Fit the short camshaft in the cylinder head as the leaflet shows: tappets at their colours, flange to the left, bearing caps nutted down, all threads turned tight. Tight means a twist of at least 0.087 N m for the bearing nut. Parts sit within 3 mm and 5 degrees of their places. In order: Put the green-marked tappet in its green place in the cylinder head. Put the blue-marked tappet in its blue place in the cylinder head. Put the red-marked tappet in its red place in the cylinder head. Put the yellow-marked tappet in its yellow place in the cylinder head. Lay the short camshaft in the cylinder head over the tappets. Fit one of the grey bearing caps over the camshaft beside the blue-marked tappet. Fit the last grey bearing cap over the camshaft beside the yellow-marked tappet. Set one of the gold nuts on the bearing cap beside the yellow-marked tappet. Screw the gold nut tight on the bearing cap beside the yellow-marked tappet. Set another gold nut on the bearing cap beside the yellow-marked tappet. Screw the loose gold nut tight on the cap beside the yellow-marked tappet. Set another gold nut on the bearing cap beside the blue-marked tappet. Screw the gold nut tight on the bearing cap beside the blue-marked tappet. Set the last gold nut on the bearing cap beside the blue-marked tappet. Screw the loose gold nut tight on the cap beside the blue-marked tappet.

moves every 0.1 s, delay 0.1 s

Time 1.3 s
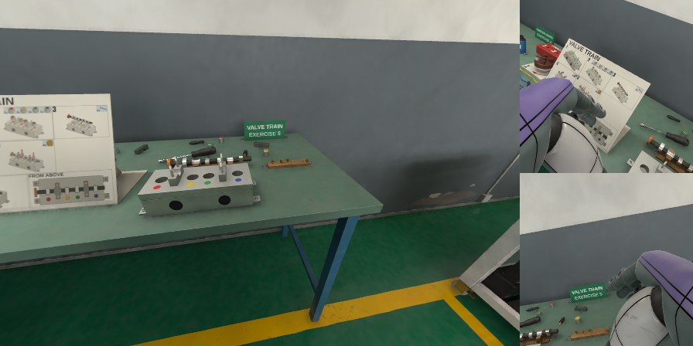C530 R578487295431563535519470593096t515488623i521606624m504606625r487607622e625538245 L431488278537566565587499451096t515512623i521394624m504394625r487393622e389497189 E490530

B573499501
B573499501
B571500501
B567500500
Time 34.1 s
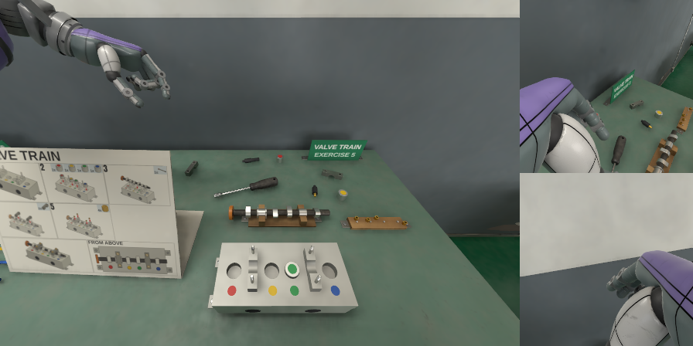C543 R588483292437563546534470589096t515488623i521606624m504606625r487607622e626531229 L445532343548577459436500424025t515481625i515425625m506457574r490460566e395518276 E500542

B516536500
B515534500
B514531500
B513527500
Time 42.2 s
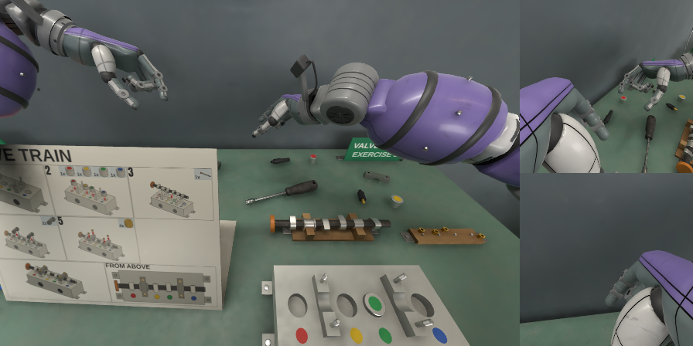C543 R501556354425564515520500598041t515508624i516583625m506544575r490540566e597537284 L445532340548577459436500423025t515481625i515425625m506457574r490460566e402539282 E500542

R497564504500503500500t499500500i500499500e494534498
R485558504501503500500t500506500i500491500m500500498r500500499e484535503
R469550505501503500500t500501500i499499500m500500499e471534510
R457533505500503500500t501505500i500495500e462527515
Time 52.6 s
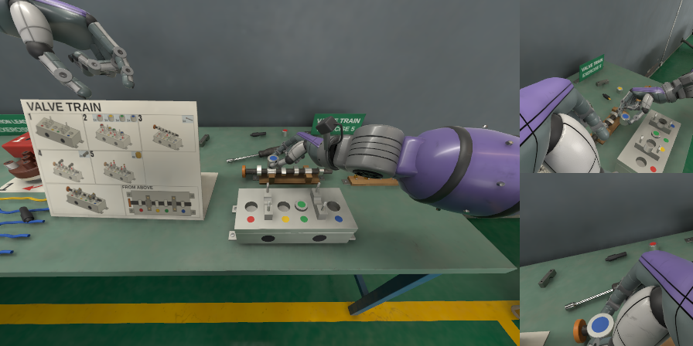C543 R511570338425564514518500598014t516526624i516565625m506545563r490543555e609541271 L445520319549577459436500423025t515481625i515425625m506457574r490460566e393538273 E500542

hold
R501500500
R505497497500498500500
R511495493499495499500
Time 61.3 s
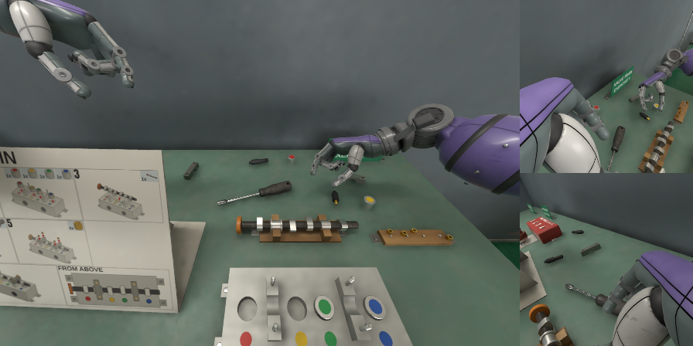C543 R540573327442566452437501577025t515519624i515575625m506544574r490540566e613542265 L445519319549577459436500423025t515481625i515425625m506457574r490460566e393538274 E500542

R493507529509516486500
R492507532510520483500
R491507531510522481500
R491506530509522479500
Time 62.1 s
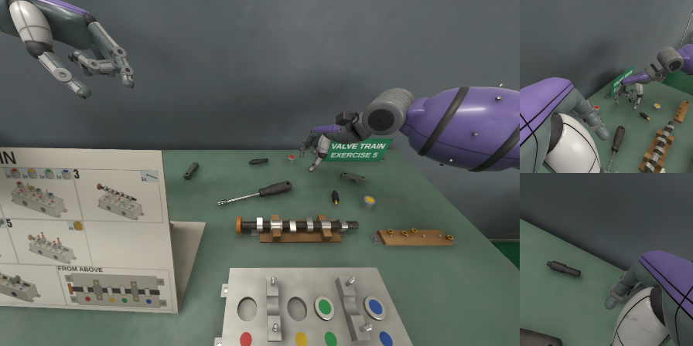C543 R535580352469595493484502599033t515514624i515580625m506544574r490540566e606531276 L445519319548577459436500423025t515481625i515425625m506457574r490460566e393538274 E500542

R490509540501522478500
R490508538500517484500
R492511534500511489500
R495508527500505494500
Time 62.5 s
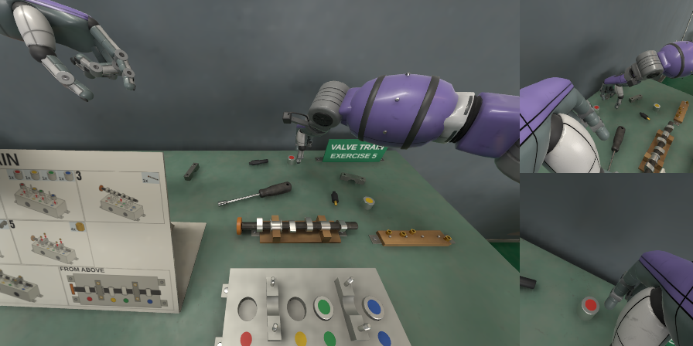C543 R532585367495600500513501599033t515514624i515580625m506544574r490540566e586527291 L445520319548577459436500423025t515481625i515425625m506457574r490460566e393539273 E500542

R497506519
R498504511
hold
hold
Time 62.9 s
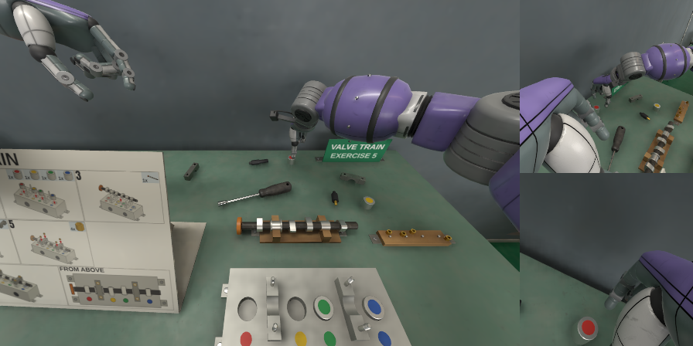C543 R530587376500600499517501598033t515514624i515580625m506544574r490540566e576529296 L445520319548577459436500423025t515481625i515425625m506457574r490460566e393539273 E500542

hold
hold
R500504501
R500509503
R501515505
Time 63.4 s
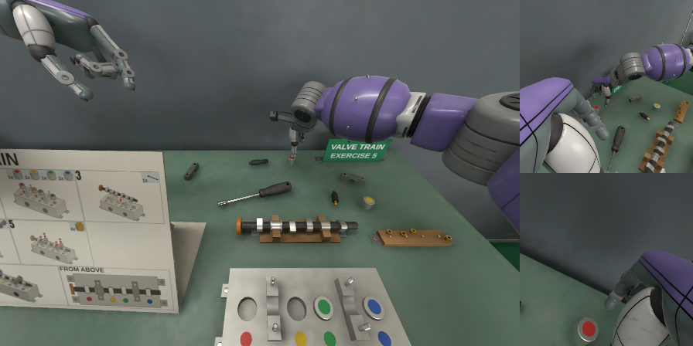C543 R530587376500600500517500598033t515514624i515580625m506544574r490540566e576530296 L445520319549577459436500423025t515481625i515425625m506457574r490460566e393539274 E500542

R501518506
R501519506
R501518505
R501515504e496505502
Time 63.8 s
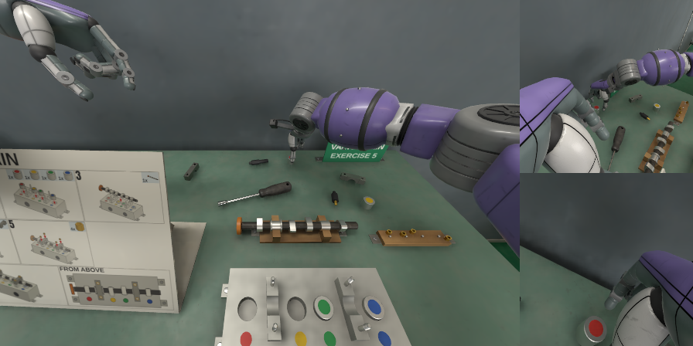C543 R531594378500600500517500598033t515514624i515580625m506544574r490540566e574534296 L445520319548577459436500423025t515481625i515425625m506457574r490460566e393539273 E500542

R500511502
R500505502
R500501501
hold
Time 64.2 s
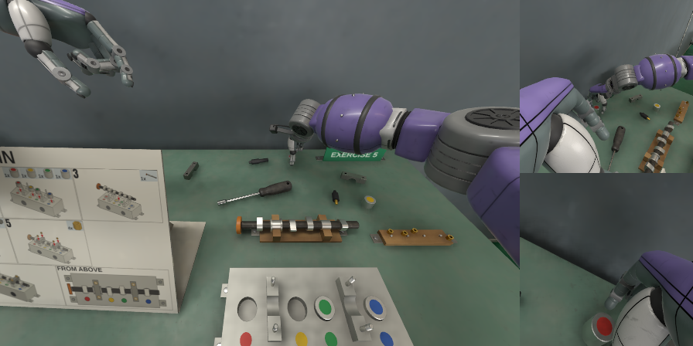C543 R531598379500600500517500598033t515514624i515580625m506544574r490540566e573534297 L445519319548577459436500423025t515481625i515425625m506457574r490460566e393538274 E500542

hold
Rt500504500i500497500
Rt500507500i500495500
Ri500495500
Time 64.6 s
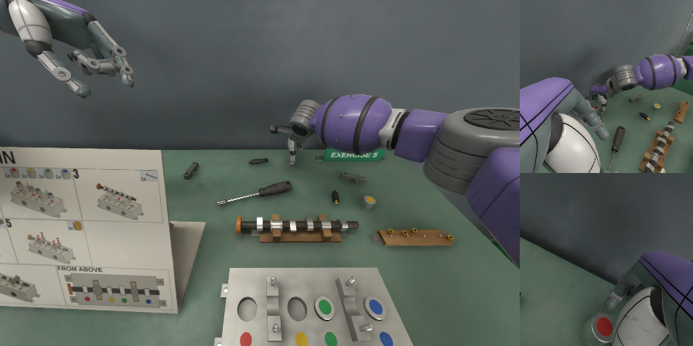C543 R531598379500600500517500598032t515514624i515580625m506544574r490540566e573535297 L445519319549577459436500423025t515481625i515425625m506457574r490460566e393538274 E500542

Rt500505500i500495500
Rt500504500i500495500
Ri500495500
Rt500504500i500495500
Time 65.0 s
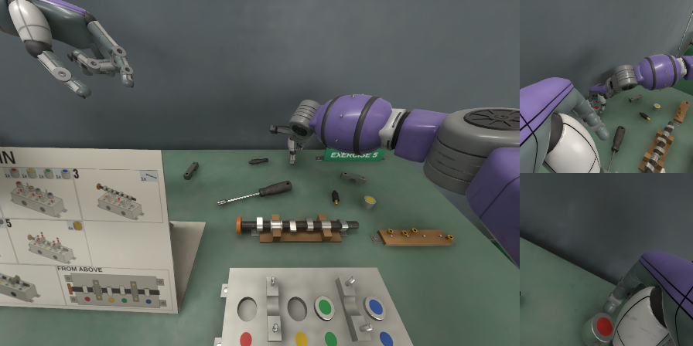C543 R531598379500600500517500598021t515522624i515572626m506544574r490540566e573535297 L445519319549577459436500423025t515481625i515425625m506457574r490460566e393538274 E500542

Rt500504500i500495500
Rt500504500i500495500
Rt500505500i500495500
Rt500503499i500496499
Rt501510497i501490497m500500498r500500498
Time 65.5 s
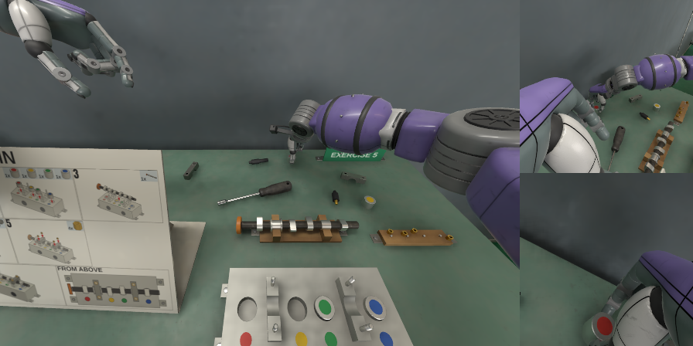C543 R531598379500600500517500598015t515525625i515567626m506544574r490540566e573535297 L445519319549577459436500423025t515481625i515425625m506457574r490460566e393538274 E500542

Rt501516495i502484495m500500497r500500497
Rt501517495i502484495m500500497
Rt501517496i502483495m500500497r500500497
Rm500500497r500500497
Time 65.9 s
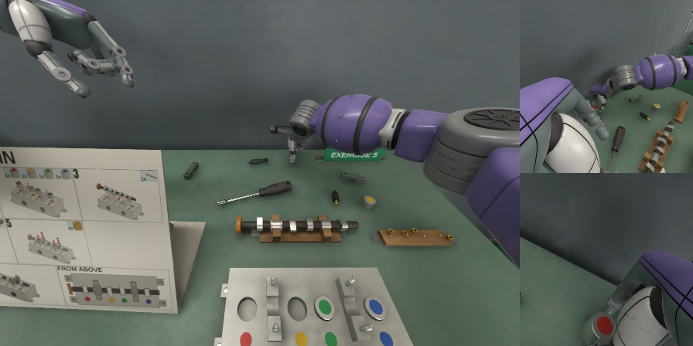C543 R531598379500600500517500598013t515527624i515566625m506544571r490540563e573535297 L445519319549577459436500423025t515481625i515425625m506457574r490460566e393538274 E500542

Rm500500497
Rm500500497r500500497
hold
R500499500m500500497r500501497
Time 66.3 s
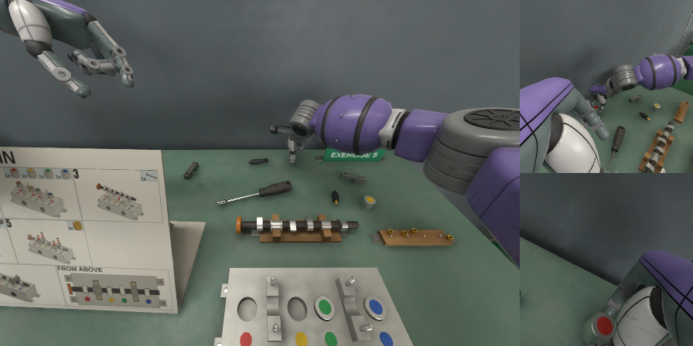C543 R531598379500600500517500598013t515527624i515566625m507544567r490541560e573535297 L445519319549577459436500423025t515481625i515425625m506457574r490460566e393538274 E500542

R500493500
R500486499m500500497r500501498
R497479494
R494475486
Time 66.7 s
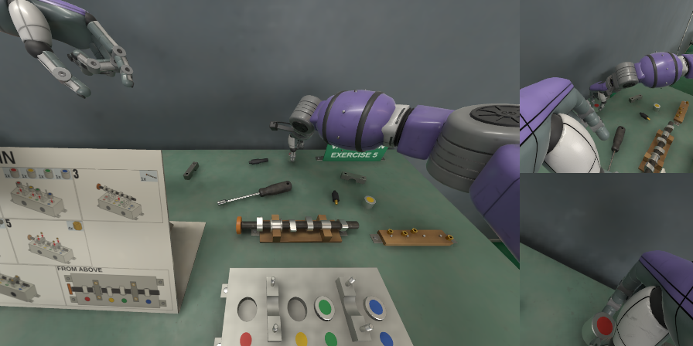C543 R531594379500600500517500598013t515527624i515566625m507544564r490542557e573533297 L445519319549577459436500423025t515481625i515425625m506457574r490460566e393538274 E500542

R487473473m500501499r500501499
R481474460e515481493
R476473451e513479493
R475473448e509478494
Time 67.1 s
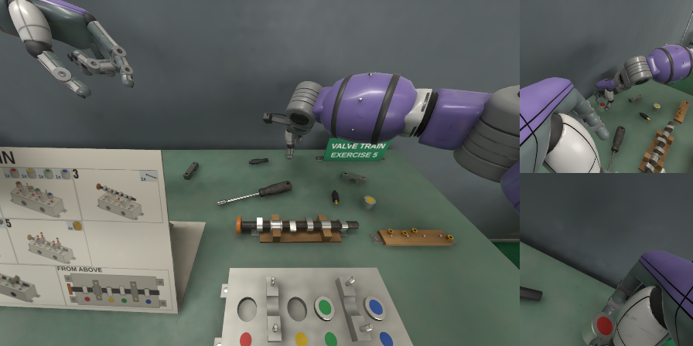C543 R525584367500600500517500598014t515527624i515566625m507545563r490543556e578527295 L445519319549577459436500423025t515481625i515425625m506457574r490460566e393538274 E500542

R476473448e504480495
R478476452e500482497
R481479460e498485498
R485485469e498490499
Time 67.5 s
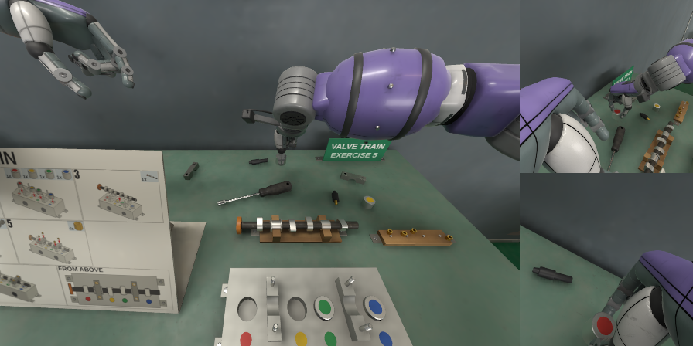C543 R516575349500600501517499598014t515527624i515566625m507545563r490543556e581519293 L445519319549577459436500423025t515481625i515425625m506457574r490460566e393538274 E500542

R489489478e496492500
R493491485
R496496492
R498499497
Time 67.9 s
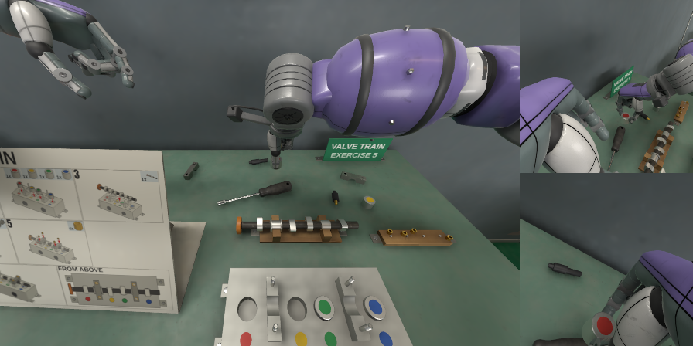C543 R512569339500600500517500598014t515527624i515566625m507545563r490543556e580516292 L445519319549577459436500423025t515481625i515425625m506457574r490460566e393538274 E500542

hold
hold
B499500500
B493499500
B481497500
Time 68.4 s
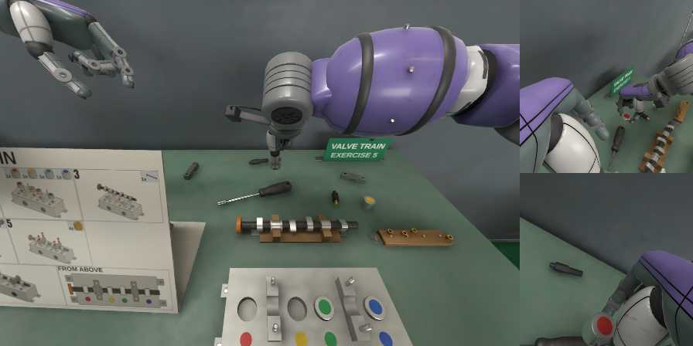C543 R511569338500600500517500598014t515527624i515566625m507545563r490543556e580515292 L445519319549577459436500423025t515481625i515425625m506457574r490460566e393538274 E500542

B467495500
B454493500
B444491500
B438490500
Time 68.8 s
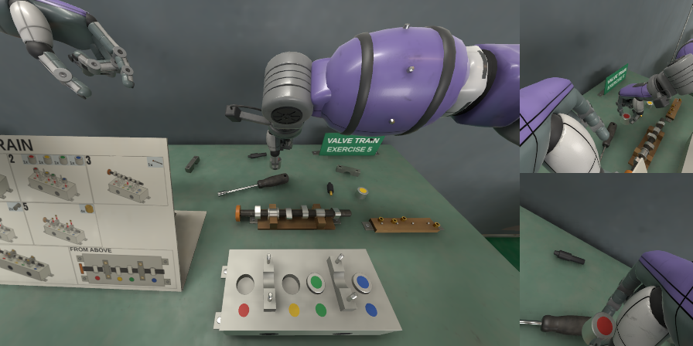C543 R511569338500600499517500598014t515527624i515566625m507545563r490543556e580515292 L445520319549577459436500423025t515481625i515425625m506457574r490460566e393538273 E500542

B435489500
B436489500
B440490500
B445491500
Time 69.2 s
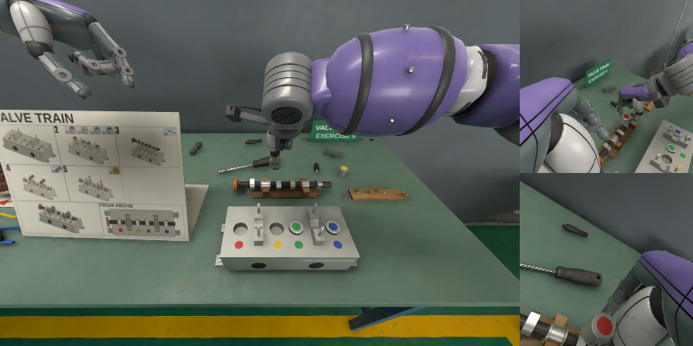C542 R511569338500600500517500598014t515527624i515566625m507545563r490543556e579515293 L445519319549577459436500423025t515481625i515425625m506457574r490460566e393538274 E500542

B455493500
B467495500
B481497500
hold
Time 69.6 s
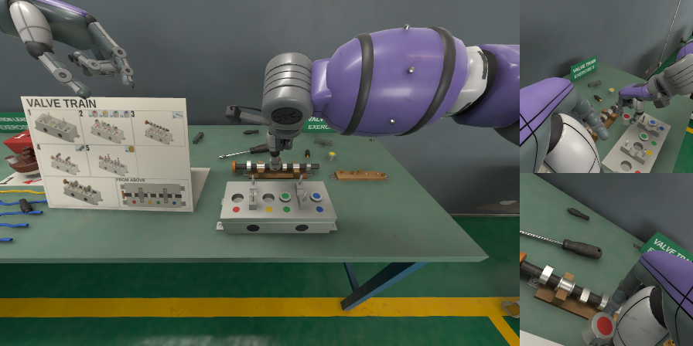C542 R511569338500600500517500598014t515527624i515566625m507545563r490543556e580516292 L445519319549578460436500423025t515481625i515425625m506457574r490460566e393539273 E500542

hold
hold
hold
hold
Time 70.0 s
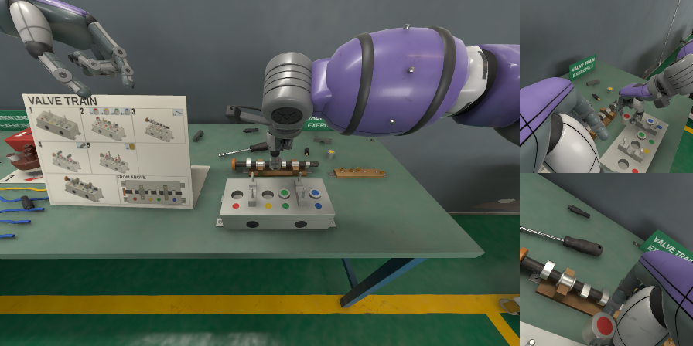C543 R511569338500600500517500598014t515527624i515566625m507545563r490543556e580515292 L445520319549577459436500423025t515481625i515425625m506457574r490460566e393538273 E500542

hold
hold
R496497498500498500500
R491494495499496501500
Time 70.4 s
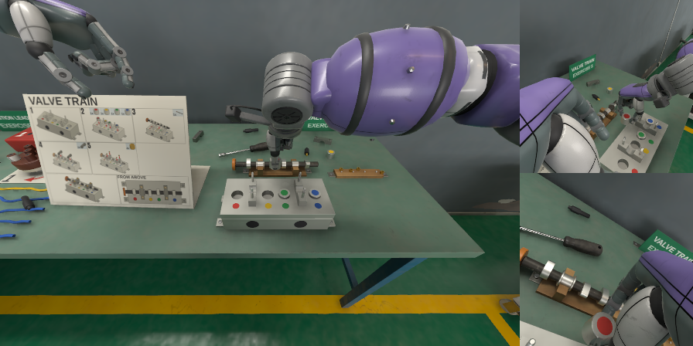C543 R511569338500600500517500598014t515527624i515566625m507545563r490543556e580515292 L445519319549577459436500423025t515481625i515425625m506457574r490460566e393538274 E500542

R481489489498491502500
R472488485496486503500
R465490481495480504500
R461496480494476504500e490500504
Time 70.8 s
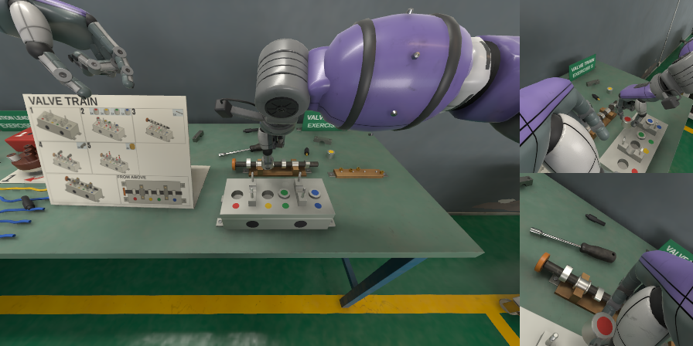C543 R504566334498600497506503600014t515527624i515566625m507545563r490543556e578514293 L445519319548577459436500423025t515481625i515425625m506457574r490460566e393538274 E500542

R461508479493475504500
R465519482494477504500
R478529488496484503500
R491530495498492501500
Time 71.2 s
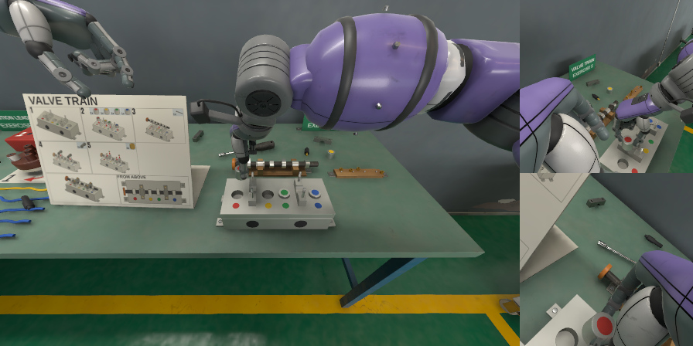C543 R490567327496599488476511597014t515527624i515566625m507545563r490543556e573517295 L445519319548577459436500423025t515481625i515425625m506457574r490460566e393538274 E500542

R499525499
R500518500
R501509500t500517495i503483495
hold
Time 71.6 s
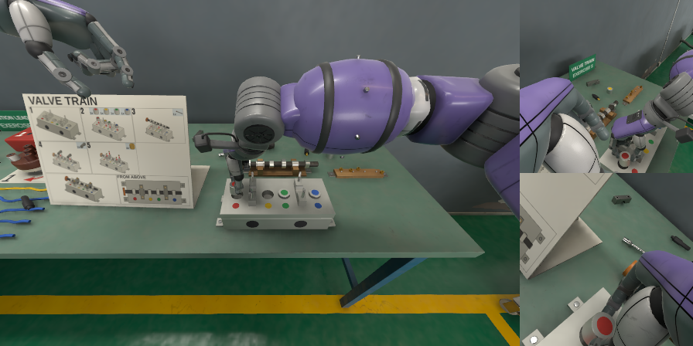C543 R486578324496599485465513593014t515527624i515566625m507545563r490543556e572524297 L445519319548577459436500423025t515481625i515425625m506457574r490460566e393538274 E500542

hold
hold
R500501500498500501500
R500503501497500502500
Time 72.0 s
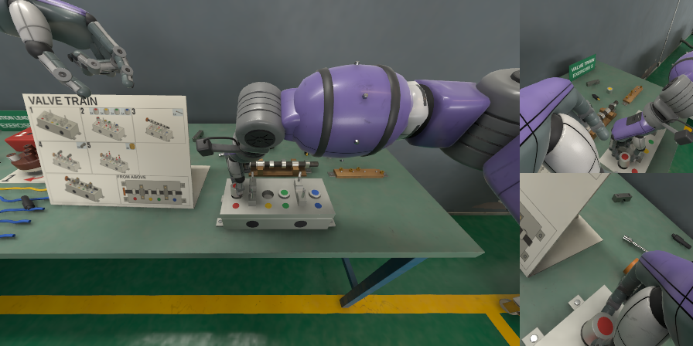C543 R486579324496599485466513593013t513527624i515566625m507545563r490543556e572524297 L445519319549577459436500423025t515481625i515425625m506457574r490460566e393538274 E500542

R500503501
R500503500
R500503500t503517495
R500503500501500499500
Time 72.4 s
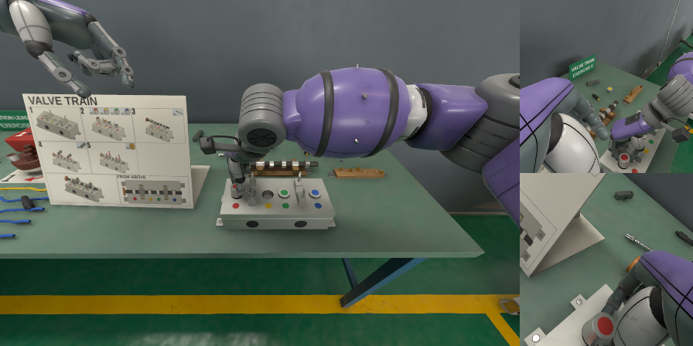C543 R486580324494598482465515593013t513527624i515566625m507545563r490543556e573525297 L445519319549577459436500423025t515481625i515425625m506457574r490460566e393538274 E500542

R500502501503500499500e499496500
R500501500505500498500
R500501499507501498500
R500502497508500498500
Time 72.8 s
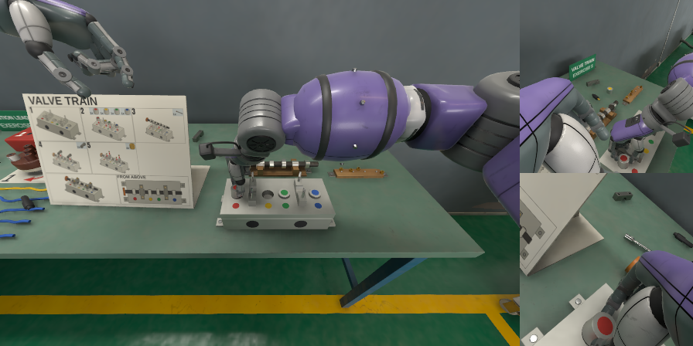C543 R486581325496599486466512593013t514527624i515566625m507545563r490543556e572524297 L445519319549577459436500423025t515481625i515425625m506457574r490460566e393538274 E500542

R499503497507500498500
R499504497506500498500
R499505498
R500504499t503516496
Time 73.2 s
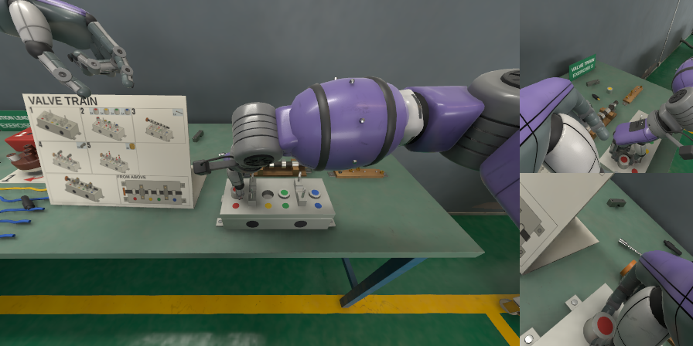C543 R486582324498600495466504594013t514527624i515566625m507545563r490543556e571524297 L445519319549577459436500423025t515481625i515425625m506457574r490460566e393538274 E500542

R500502500500500500500
hold
hold
Rt501509498i501492498
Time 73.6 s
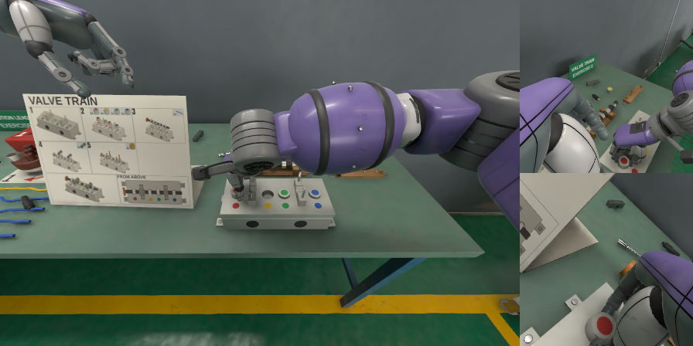C543 R486583324499600498466502594014t514527624i515566625m507545563r490543556e571525297 L445519319549577459436500423025t515481625i515425625m506457574r490460566e393538274 E500542

Rt500501500i500501500
Rt500499500
Rt500499500i500502500
Rt500498500i500502500
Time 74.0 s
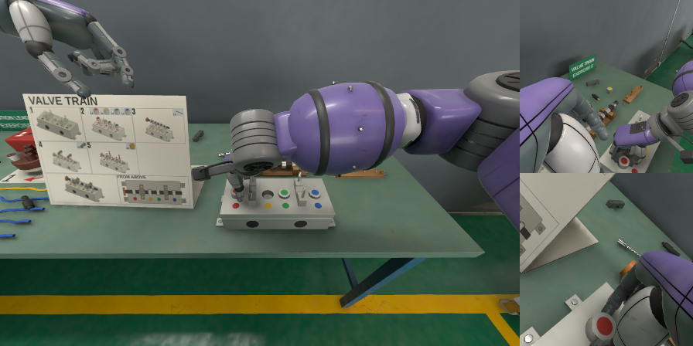C543 R486583324499600498466502594016t514525624i515567625m507545563r490543556e571525297 L445519319549577459436500423025t515481625i515425625m506457574r490460566e393538274 E500542

Rt500498500i500503500
Rt501494499i500508500m500499504r500499504
Rt501495500i500509500m500499506r500499505
Rt501497500i500508500m500500506r500499505
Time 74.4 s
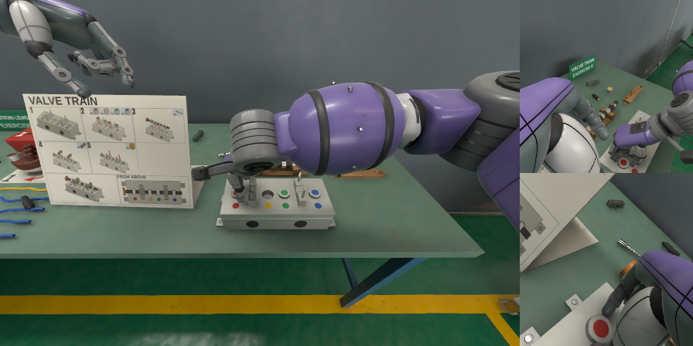C543 R486583324499600497466502594021t514521624i515571625m507544565r490542558e571525297 L445519319549577459436500423025t515481625i515425625m506457574r490460566e393538274 E500542

R500501500i499506500m500500506r500499505
Ri499504501m500500505r500499505
Rm500499504
Ri500501501
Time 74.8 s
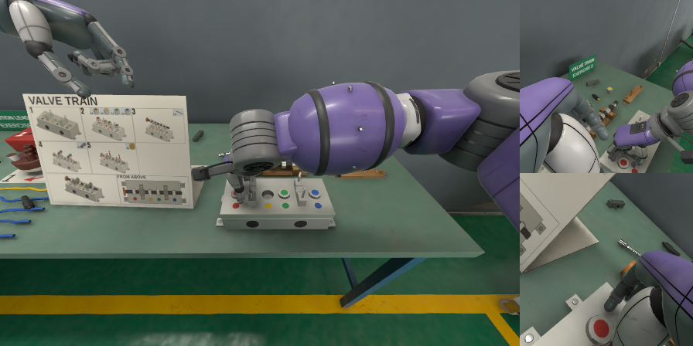C543 R486583324499600497466502594026t515519624i515577625m507544572r490541564e571525297 L445519319549577459436500423025t515481625i515425625m506457574r490460566e393538274 E500542

Rr500500501
hold
R500498500t500494500i500507500
R500491500
R501479501500501501500
R503468502500503502500i500499500e505482497
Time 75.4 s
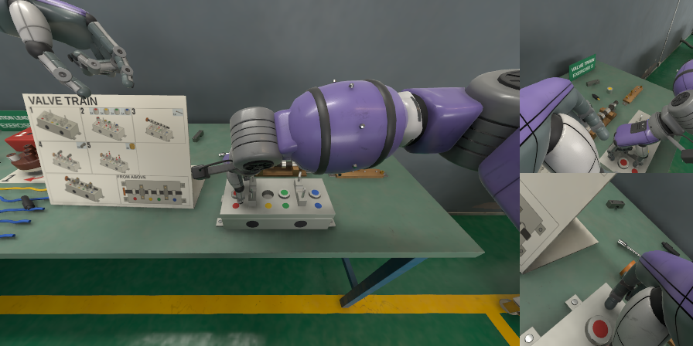C543 R486582324499600497466502594030t515517624i515580626m507543574r490540566e571524297 L445519319549577459436500423025t515481625i515425625m506457574r490460566e393538274 E500542

R510460506499507504500e510479493
R520456512498512507500e522481489
R535466521497517511500e534493485
R549484529498521514500e544507481
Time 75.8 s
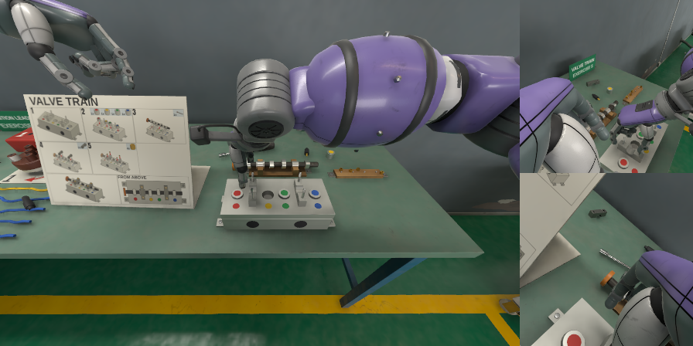C543 R489570326495600497472501596034t515513624i515581626m507543574r490540566e575517295 L445520319549577459436500423025t515481625i515425625m506457574r490460566e393539274 E500542

R557505533499524515500e547520479
R557514533500525516500e544523476
R556518532502526517500e539523475
R554519530503526516500
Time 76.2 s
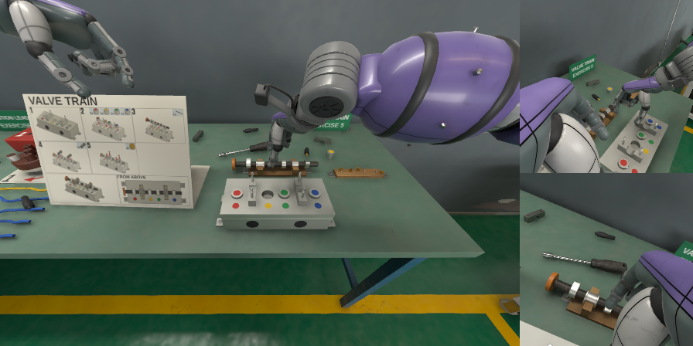C543 R510565339471596501507501600034t515513624i515581626m507543574r490540566e593522286 L445519319549577459436500423025t515481625i515425625m506457574r490460566e393538274 E500542

R553520529505527516500
R553520529507527516500
R553521529508527515500e519522479
R554521530509526514500e515518482
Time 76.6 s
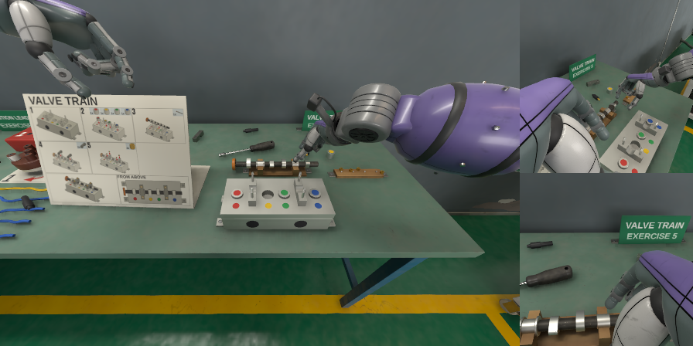C543 R532572352453586521543501590034t515513624i515581626m507543574r490540566e606532276 L445519319549577459436500423025t515481625i515425625m506457574r490460566e393538274 E500542

R554521531510525512500e511518485
R554522531511523511500e507519489
R550519529510520509500
R545519526508516506500
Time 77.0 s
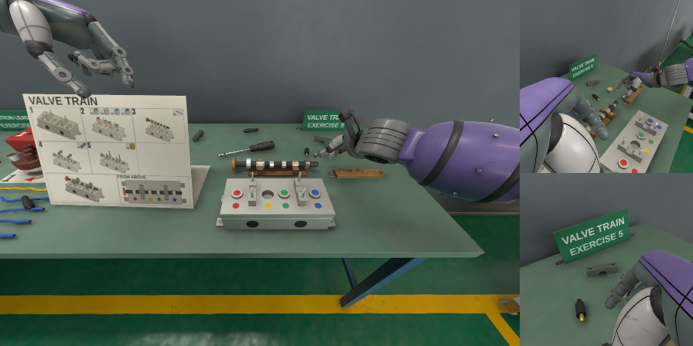C543 R553580365451572548571501571034t515513624i515581626m507543574r490540566e611540269 L445519319549577459436500423025t515481625i515425625m506457574r490460566e393538274 E500542

R536513522505511504500
R530512518503506502500
R522508514
R517506511501501500500
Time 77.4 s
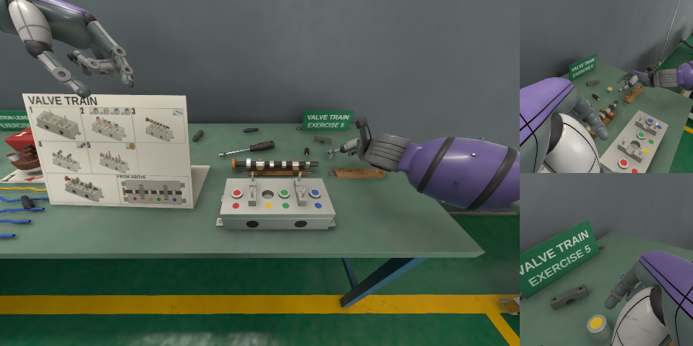C543 R570586375455565562581501558034t515513624i515581626m507543574r490540566e611545268 L445519319549577459436500423025t515481625i515425625m506457574r490460566e393538274 E500542

R512504507
R505502503500501500500
R501501501
hold
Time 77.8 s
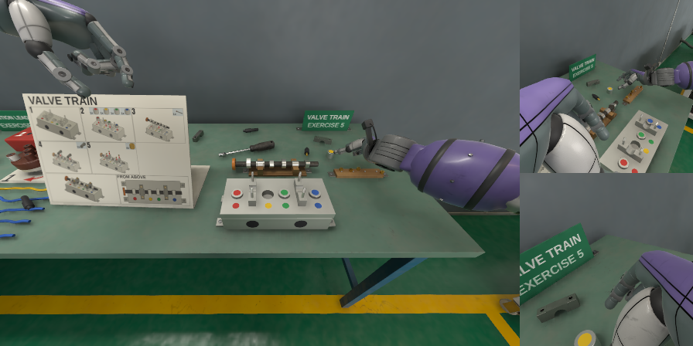C543 R575588378456564563582500557034t515513624i515581626m507543574r490540566e610545268 L445519319549577459436500423025t515481625i515425625m506457574r490460566e393538274 E500542

hold
hold
R498504503e497498504
R496508507
R494513511
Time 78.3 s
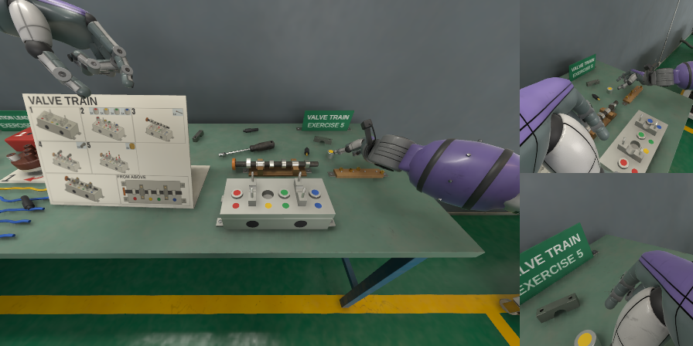C543 R575589379456564563582501557034t515513624i515581626m507543574r490540566e610545269 L445519319549577459436500423025t515481625i515425625m506457574r490460566e393538274 E500542

R493517512
R493517512
R493514511
R494512509
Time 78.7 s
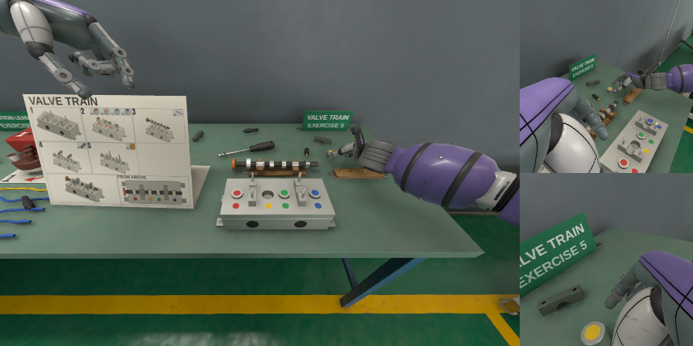C543 R572595383456564563582501557034t515513624i515581626m507543574r490540566e606549273 L445520319548577459436500423025t515481625i515425625m506457574r490460566e393538274 E500542

R495510507
R497506504
hold
hold
